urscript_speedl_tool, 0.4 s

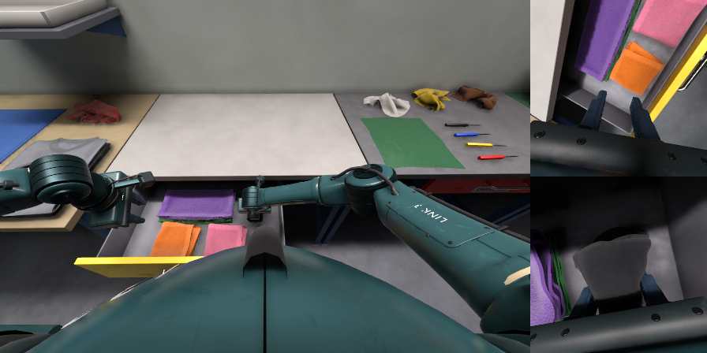R -35 649 376, 0 93 38, 100 0 0, 52. L -319 424 241, -5 96 28, 18 28 -94, 37. Base. Head 0 50. Camera 1307, 0 77 64, 100 0 0

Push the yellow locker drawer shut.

speedl(in_tool([-0.001, 0.007, 0.001, 0.00, 0.00, 0.00]), a=5) # right
rq_move(107) # right
speedl(in_tool([0.000, 0.000, 0.000, 0.00, 0.00, 0.00]), a=5) # left
rq_move(170) # left
set_base([0.000, 0.000, 0.000])
set_head([0.00, 0.00])
